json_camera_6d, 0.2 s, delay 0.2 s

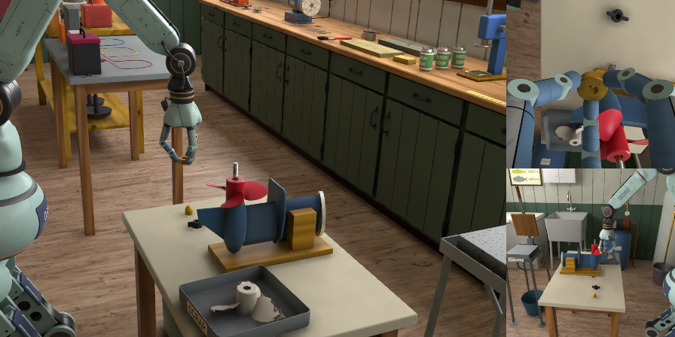R -178 -29 1605, -2 93 37, 100 -2 9, 26, tips 0 -19 146, 19 12 146, -18 11 146. Base. Camera 796, 3 -93 -36
{"arm": {"position": [-0.178, -0.029, 1.605], "rotation": [-0.094, -0.372, 0.924, 0.995, -0.018, 0.094], "gripper": 0.026, "thumb": [0.000, -0.019, 0.146], "index": [0.019, 0.012, 0.146], "middle": [-0.018, 0.011, 0.146]}, "base": [0.000, 0.000, 0.000]}

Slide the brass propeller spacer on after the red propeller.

{"arm": {"position": [-0.116, -0.071, 1.539], "rotation": [-0.094, -0.369, 0.925, 0.995, -0.017, 0.094], "gripper": 0.011, "thumb": [0.000, -0.007, 0.140], "index": [0.004, 0.001, 0.138], "middle": [-0.002, 0.001, 0.138]}, "base": [0.000, 0.000, 0.000]}
